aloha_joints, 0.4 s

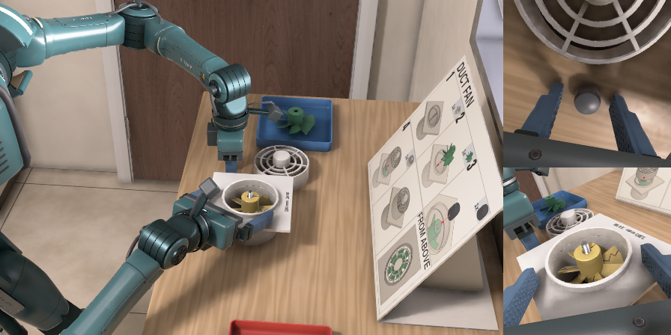R joints 30 23 -42 109 -131 40 -9, 504 37 79, 52 80 -28, 84 -55 0, 110. L joints 76 44 -80 96 -100 91 53, 483 206 16, 1 0 -100, 2 -100 0, 50. Torso joints 371. Base. Camera 546 -974 941, -2 79 -61, 100 3 1
[1.328, 0.762, -1.405, 1.680, -1.751, 1.585, 0.920, 0.46, 0.523, 0.408, -0.731, 1.908, -2.284, 0.705, -0.152, 1.00, 0.371, 0.000, 0.000, 0.000]

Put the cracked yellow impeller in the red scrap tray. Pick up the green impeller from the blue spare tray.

[1.369, 0.775, -1.377, 1.707, -1.722, 1.626, 0.933, 0.46, 0.554, 0.401, -0.726, 1.925, -2.300, 0.786, -0.111, 1.00, 0.370, 0.000, 0.000, 0.000]
